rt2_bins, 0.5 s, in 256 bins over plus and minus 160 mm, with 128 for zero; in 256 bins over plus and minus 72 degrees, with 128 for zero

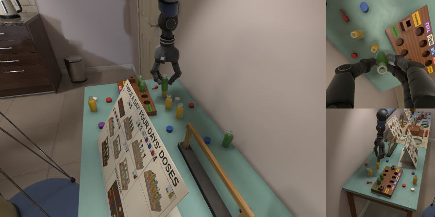R 794 -152 167, 8 5 -100, -58 82 -1, 25, tips 0 -24 176, 15 24 178, -15 23 177. Camera 337 -680 543, 51 59 -62, 79 -62 6

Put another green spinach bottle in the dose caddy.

0 92 196 94 128 128 145 238 128 128 129 128 130 129 128 130 128
